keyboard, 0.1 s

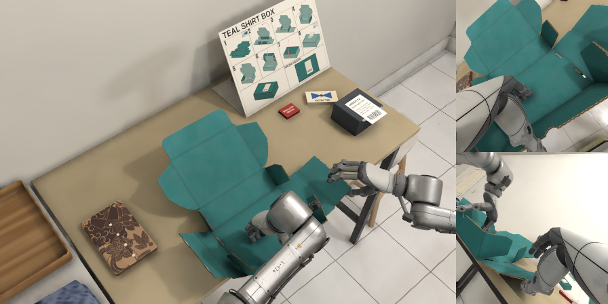R 325 1083 780, -73 64 22, -62 -77 18, 57, tips 13 14 134, 24 87 135, 6 87 135, -11 87 131. L 131 1113 608, 19 95 -24, 59 -31 -75, 104, tips 8 13 132, 25 -108 136, 6 -108 135, -12 -106 131. Base. Camera 1148, 1 77 64, 100 -1 0

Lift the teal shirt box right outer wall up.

R> a9 r17 s8 q3 x1 thumb 0 0 -1 L> x1
